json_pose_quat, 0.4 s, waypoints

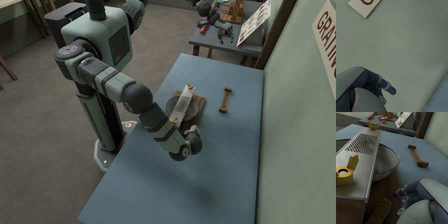R 489 -131 36, -51 25 -82, 44 90 0, 58, tips 13 -9 103, 13 88 104, 5 36 62, -9 33 55. L 559 348 271, 40 -11 -91, -88 24 -42, 25, tips 12 -13 105, 13 -65 105, 5 -36 62, -9 -34 56. Base. Camera 574 -630 751, -22 63 -75, 94 34 1
{"right": {"position": [0.489, -0.131, 0.036], "rotation": [0.291, -0.217, -0.929, -0.068], "gripper": 0.058, "thumb": [0.013, -0.009, 0.103], "index": [0.013, 0.088, 0.104], "middle": [0.005, 0.036, 0.062], "ring": [-0.009, 0.033, 0.055]}, "left": {"position": [0.559, 0.348, 0.271], "rotation": [0.130, -0.592, 0.777, -0.168], "gripper": 0.025, "thumb": [0.012, -0.013, 0.105], "index": [0.013, -0.065, 0.105], "middle": [0.005, -0.036, 0.062], "ring": [-0.009, -0.034, 0.056]}, "base": [0.000, 0.000, 0.000]}

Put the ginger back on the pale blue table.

{"right": {"position": [0.489, -0.132, 0.034], "thumb": [0.013, -0.008, 0.104], "index": [0.013, 0.086, 0.105]}, "left": {"index": [0.012, -0.065, 0.105], "ring": [-0.009, -0.034, 0.055]}}
